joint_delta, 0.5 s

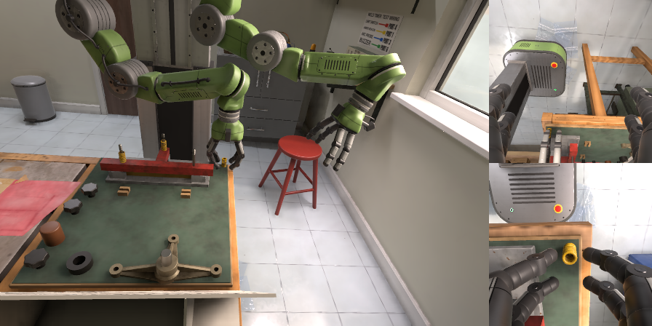R joints -72 2 20 83 131 133 113, 206 193 40, 0 0 -100, 0 100 0, 27, tips 18 -21 146, 18 21 147, -18 22 146, -18 -22 146. L joints 66 -25 89 32 121 159 -131, 246 475 130, 2 -38 -93, 100 3 0, 126, tips 18 74 147, 18 -74 147, -18 -74 147, -18 74 147. Torso joints 719. Base. Camera 872 153 487, -82 13 -55, 7 99 12

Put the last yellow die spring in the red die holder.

R500500499501502496503489t500506500i500495500m500495500r500505500 Lt500500500i500500500m500500500r500500500 B500500500
